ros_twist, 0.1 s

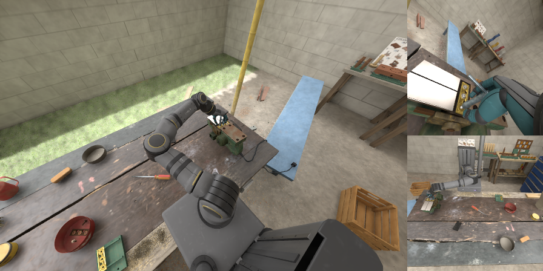R 383 -317 973, -12 -4 -99, -48 -87 9, 26, tips 13 20 105, 20 58 105, 5 59 105. Base. Head -38 52. Camera -1 112 1560, 49 -39 -78, -62 -78 0

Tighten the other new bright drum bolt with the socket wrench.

twist: {linear: {x: -0.001, y: -0.001, z: 0.058}, angular: {x: 0.08, y: -0.18, z: 0.00}}
gripper: {position: 0.030}
thumb: {thumb_x: -0.002, thumb_y: -0.046, thumb_z: 0.000}
index: {index_x: -0.002, index_y: 0.035, index_z: 0.000}
middle: {middle_x: 0.000, middle_y: 0.039, middle_z: 0.000}
cmd_vel: {linear: {x: 0.000, y: 0.000}, angular: {z: 0.00}}
head: {pan: 0.00, tilt: 0.00}
